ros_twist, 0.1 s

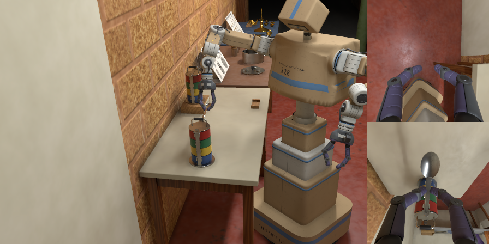R 511 -234 946, 27 24 -93, -65 76 0, 4, tips 0 -10 146, 0 11 146. L 385 437 860, 43 4 -90, 64 -71 28, 25, tips 0 21 145, 0 -20 146. Base. Camera 1558 1142 1722, -49 -75 -44, -81 58 -9

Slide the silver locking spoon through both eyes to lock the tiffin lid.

right_twist: {linear: {x: 0.011, y: 0.003, z: 0.004}, angular: {x: 0.00, y: 0.00, z: 0.00}}
right_gripper: {position: 0.000}
right_thumb: {thumb_x: 0.000, thumb_y: 0.000, thumb_z: 0.000}
right_index: {index_x: 0.000, index_y: 0.000, index_z: 0.000}
left_twist: {linear: {x: 0.000, y: 0.000, z: 0.000}, angular: {x: 0.00, y: 0.00, z: 0.00}}
left_gripper: {position: 0.025}
left_thumb: {thumb_x: 0.000, thumb_y: 0.000, thumb_z: 0.000}
left_index: {index_x: 0.000, index_y: 0.000, index_z: 0.000}
cmd_vel: {linear: {x: 0.000, y: 0.000}, angular: {z: 0.00}}
